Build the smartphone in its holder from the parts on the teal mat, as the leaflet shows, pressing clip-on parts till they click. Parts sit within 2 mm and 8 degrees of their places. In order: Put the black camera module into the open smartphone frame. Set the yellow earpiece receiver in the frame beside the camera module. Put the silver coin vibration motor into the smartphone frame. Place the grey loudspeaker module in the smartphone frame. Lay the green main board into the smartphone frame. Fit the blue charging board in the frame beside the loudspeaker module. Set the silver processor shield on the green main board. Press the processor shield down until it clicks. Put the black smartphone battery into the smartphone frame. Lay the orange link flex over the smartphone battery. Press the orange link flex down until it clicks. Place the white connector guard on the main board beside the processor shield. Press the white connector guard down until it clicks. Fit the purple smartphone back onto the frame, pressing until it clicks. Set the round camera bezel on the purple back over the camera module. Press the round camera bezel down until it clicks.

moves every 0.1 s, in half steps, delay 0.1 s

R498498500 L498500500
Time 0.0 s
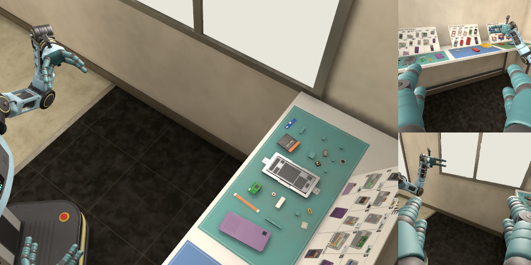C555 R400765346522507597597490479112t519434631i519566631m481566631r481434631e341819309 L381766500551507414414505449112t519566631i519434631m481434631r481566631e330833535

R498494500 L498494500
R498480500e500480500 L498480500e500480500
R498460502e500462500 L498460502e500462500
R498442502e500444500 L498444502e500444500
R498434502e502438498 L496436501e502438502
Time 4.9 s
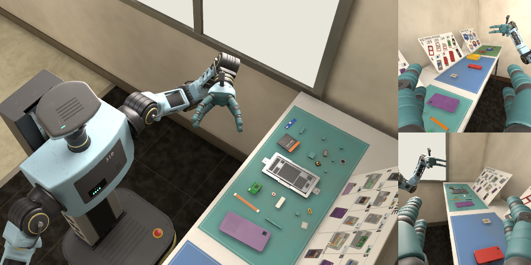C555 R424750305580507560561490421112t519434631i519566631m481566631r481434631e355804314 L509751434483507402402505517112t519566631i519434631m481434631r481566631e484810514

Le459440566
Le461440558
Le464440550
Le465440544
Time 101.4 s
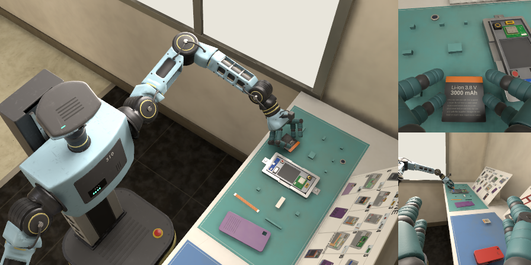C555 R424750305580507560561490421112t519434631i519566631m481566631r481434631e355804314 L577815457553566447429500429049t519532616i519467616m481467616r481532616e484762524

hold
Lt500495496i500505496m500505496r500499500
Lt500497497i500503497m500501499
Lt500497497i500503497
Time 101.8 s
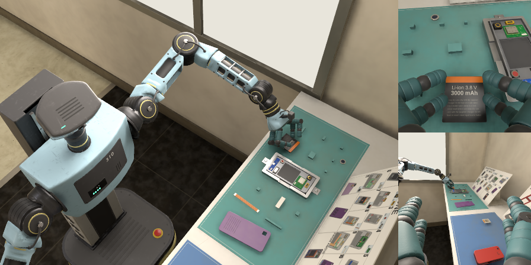C555 R424750305580507560561490421112t519434631i519566631m481566631r481434631e355804314 L577815457553566447429500429038t519527611i519472612m481471613r481533616e484762524

Lt500499500i500501500
Lt500498500i500505499m500506498r500494498
Lt500494498i500510496m500513494r500486495
Lt500489494i500517491m500520489r500478490
Lm500520489r500479490
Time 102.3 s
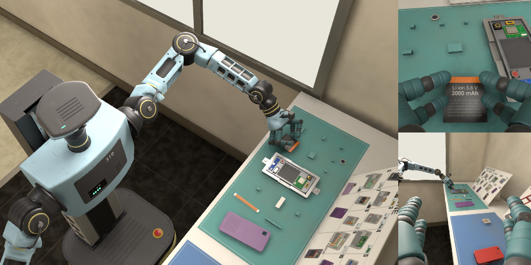C555 R424750305580507560561490421112t519434631i519566631m481566631r481434631e355804314 L577815457553566447429500429022t519520608i519482608m481472613r481530615e484762524

L498496500t500505502i500493502m500504496r500494494
L498492500t500508503m500505495r500493492
L498482491m500505494r500493491
L496470479500498498500m500506494r500492491
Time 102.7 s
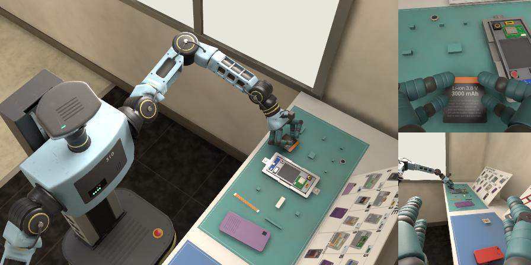C555 R424750305580507560561490421112t519434631i519566631m481566631r481434631e355804314 L577814456553566447429500429030t519524610i519477609m481471613r481530613e484762524

L494464458500494500500t500501500m500507493r500491490
L490466435500492500500i500499500r500491490
L488472414498490500500m500509491r500490489
L485480397498488498500r500490488
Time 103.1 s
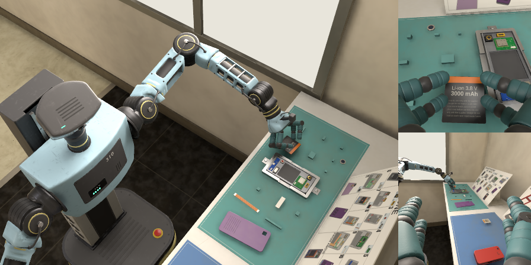C555 R424750305580507560561490421112t519434631i519566631m481566631r481434631e355804314 L576810448554567449432500427034t519525610i519475610m481471613r481529613e486763522

L485488395498486498500m500510490r500489488
L488496402498486498500m500511488r500489487
L491502419496488497500m500512487r500489486
L493510438496490497500r500488486
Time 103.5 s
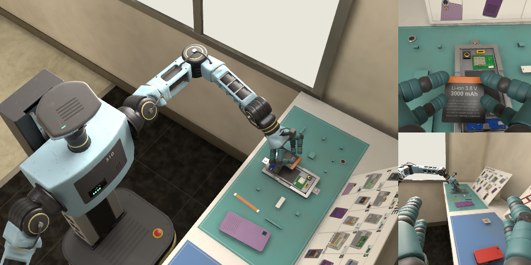C555 R424750305580507560561490421112t519434631i519566631m481566631r481434631e355804314 L575809432558566452437500423034t519525610i519475610m481470613r481528612e494776517

L494514458m500513485r500488485
L495516475m500514484
L496512489
hold
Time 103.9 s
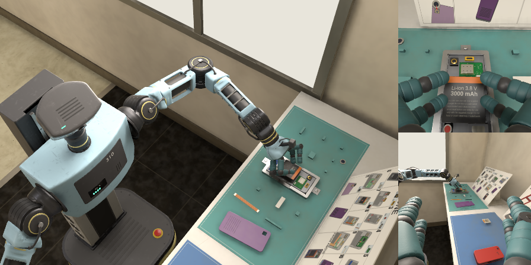C555 R424750305580507560561490421112t519434631i519566631m481566631r481434631e355804314 L574811426560565453439499421034t519525610i519475610m481470613r481529612e497782514

Lr500487485
hold
hold
L500504500509498506500
L500508498516496511500e520528471
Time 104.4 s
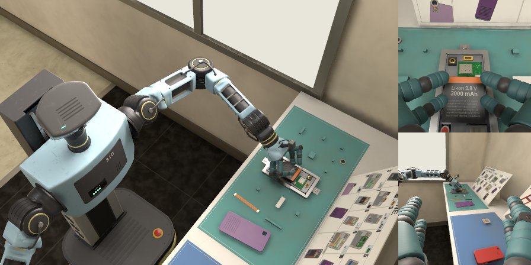C555 R424750305580507560561490421112t519434631i519566631m481566631r481434631e355804314 L574811426560565453439500421034t519525610i519475610m481470613r481529612e497783513

L499510496518496514500m500515484
L499510496514498511500
L498508498
L498506502504498503500r500486485
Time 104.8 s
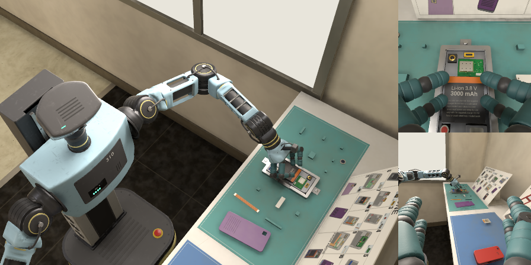C555 R424750305580507560561490421112t519434631i519566631m481566631r481434631e355804314 L574814425556573460440502420034t519525610i519475610m481470613r481529612e500787509

hold
hold
hold
hold
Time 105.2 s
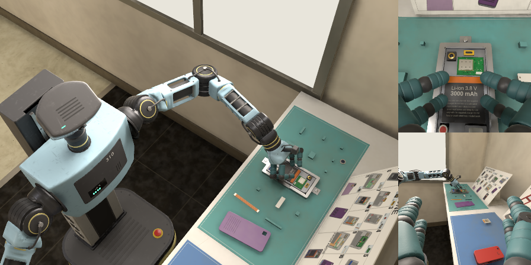C555 R424750305580507560561490421112t519434631i519566631m481566631r481434631e355804314 L574814425556574461441503420034t519525610i519475610m481470613r481529612e500787509

L500496500500502500500
Lm500516484
hold
L500500502
Lm500516483r500485484
hold
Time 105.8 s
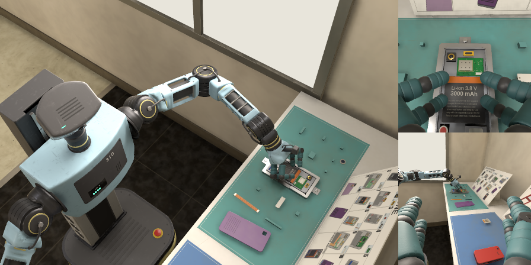C555 R424750305580507560561490421112t519434631i519566631m481566631r481434631e355804314 L574814425555574461440503420034t519525610i519475610m481470613r481529612e500787508

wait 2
Lt500509507i500491507m500510494r500491495
Lm500510495r500492496
Lm500509496r500493497
Lt500503502i500496503m500508497r500493498
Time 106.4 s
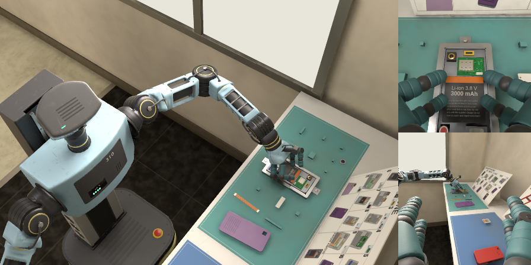C555 R424750305580507560561490421112t519434631i519566631m481566631r481434631e355804314 L574814425555574461440503420048t519532616i519469615m481471613r481529613e500787509

Lm500507498r500494499
Lm500506499r500495500
Lr500496500
Lm500504500r500497501
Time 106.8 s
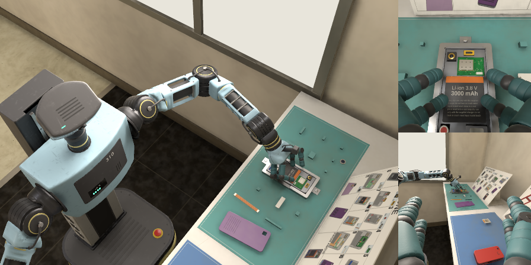C555 R424750305580507560561490421112t519434631i519566631m481566631r481434631e355804314 L574814425555574461440503420052t519534617i519466617m481471614r481529614e500787509

Lm500504501
Lm500502501r500498501
Lm500501501r500499501
Lm500501501r500500501
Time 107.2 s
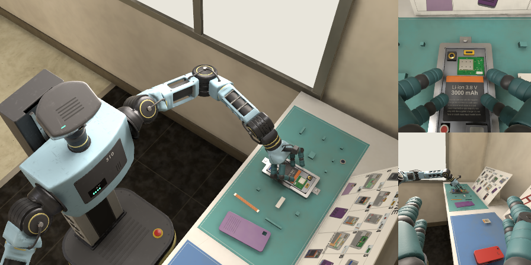C555 R424750305580507560561490421112t519434631i519566631m481566631r481434631e355804314 L574814426555574461440503420052t519534617i519466617m481471615r481529615e500787509

Lm500500501r500501501
Lm500499501r500503502
Lm500498501
Lm500496501r500504502
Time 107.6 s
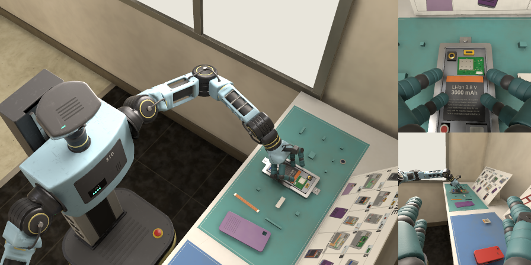C555 R424750305580507560561490421112t519434631i519566631m481566631r481434631e355804314 L574814426555574461440503420052t519534617i519466617m481469617r481529616e500787509

Lr500505502
Lm500497500r500506502
Lm500497500r500507502
Lm500496500r500508502
Lr500509501
Lm500496500
Lr500510501
Lt500494495i500506495m500503495r500500496
L498494498t500489492i500511492m500510493r500492493
L496486497r500491493
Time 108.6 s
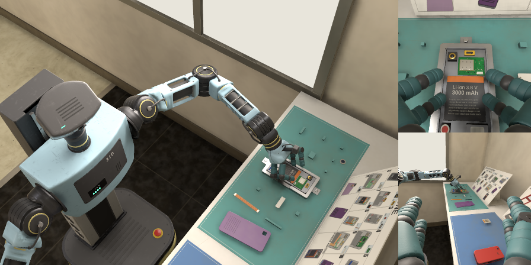C555 R424750305580507560561490421112t519434631i519566631m481566631r481434631e355804314 L574814425555574461440503420042t519529613i519470614m481471613r481530614e500787508

L489476492500502500500t500492496i500509495m500509496r500491495
L477474481t500490499i500509498m500509498r500491498
L462476462500502502500t500489500i500512499m500511499r500489499
L445480445500502502500t500499499i500503498m500503498r500497498
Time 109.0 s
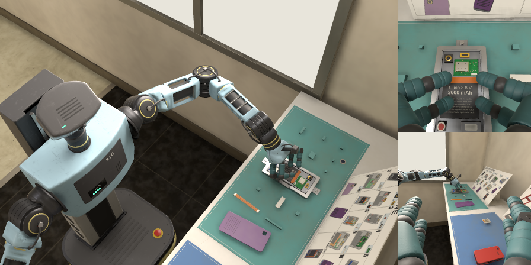C555 R424750305580507560561490421112t519434631i519566631m481566631r481434631e355804314 L572810423555574461439503421019t519517609i519481609m481482609r481519609e501787507

L430482428499504504500t500497500i500503500m500503500r500497500
L418486417499506504500i500501500m500501500r500499500
L411492410501506504500t500495499i500504499m500504499r500496499
L409496410501506504500t500499500i500500501m500501500r500500501
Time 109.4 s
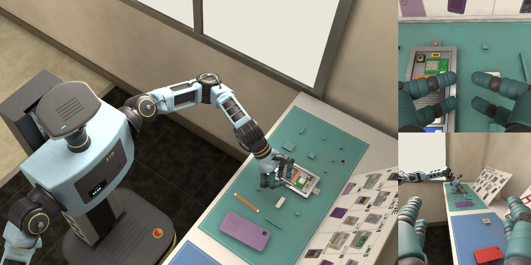C555 R424750305580507560561490421112t519434631i519566631m481566631r481434631e355804314 L560808410552575459437501422013t519514609i519485609m481485609r481516609e505792500

L414502415501506504500t500498499i500503499m500503499r500497499
L423508424t500500501i500502501m500502501r500498501
L438516439499504504500t500499499i500502499m500501499r500498499
L454520455t500497499i500504498m500504498r500496498
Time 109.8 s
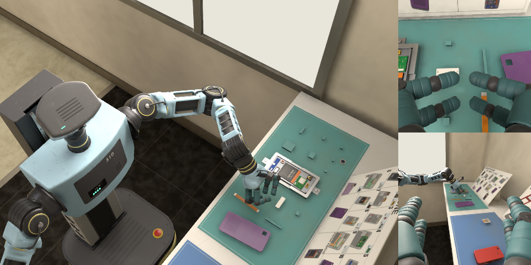C555 R424750305580507560561490421112t519434631i519566631m481566631r481434631e355804314 L547810397550576459435501424009t519513609i519487609m481487608r481513609e508796490

L471518472t500500501i500501500m500500501r500499500
L483516484t500500501i500500501
hold
L496506499500502500500t500501500
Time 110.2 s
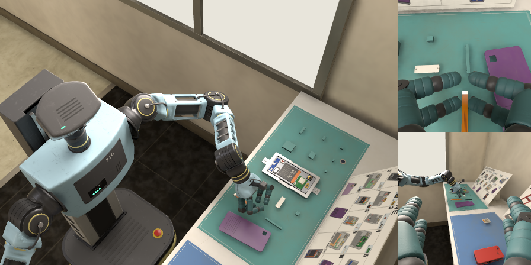C555 R424750305580507560561490421112t519434631i519566631m481566631r481434631e355804314 L544812393549577458435500424008t519512609i519488609m481488609r481512608e508798487

hold
hold
hold
L499510504
L499520504
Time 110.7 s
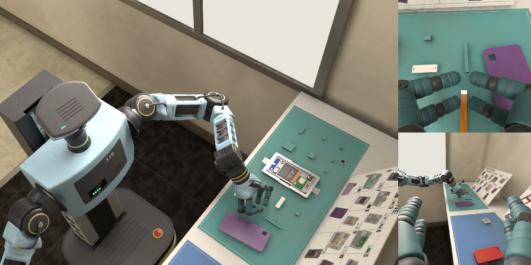C555 R424750305580507560561490421112t519434631i519566631m481566631r481434631e355804314 L544813393549577458434500425009t519513609i519488609m481488609r481512608e508798487

L499528504
L499528504
L499524504
L499518504
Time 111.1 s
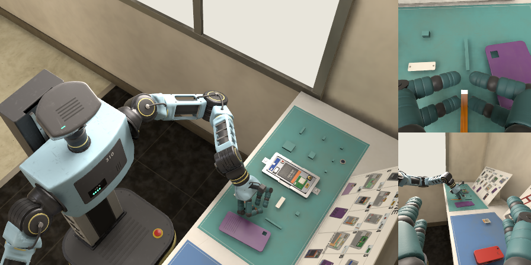C555 R424750305580507560561490421112t519434631i519566631m481566631r481434631e355804314 L544817393548577458434500425009t519513609i519488609m481488609r481512608e507799489

L500510502
L500506502
hold
hold
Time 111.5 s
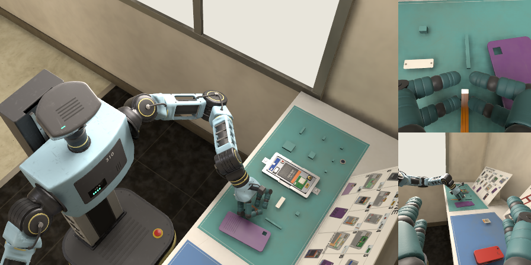C555 R424750305580507560561490421112t519434631i519566631m481566631r481434631e355804314 L544819393548577458434500425009t519513609i519488609m481488609r481512608e507800489

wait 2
Lt500495500i500505500m500505500r500496501
hold
Lt500495500m500505499r500495500
Lt500495500i500505500m500505500r500495500
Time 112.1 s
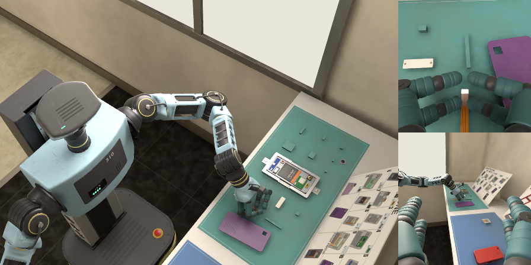C555 R424750305580507560561490421112t519434631i519566631m481566631r481434631e355804314 L544819393548577458434500425001t519509609i519491609m481491609r481509609e507800489

L500496502t500499499i500501499m500501499r500499499
L503488505t500499498i500503497m500504497r500497497
L512478510t500500498i500502498m500503497r500497497
L527468521t500500499i500501499r500497498
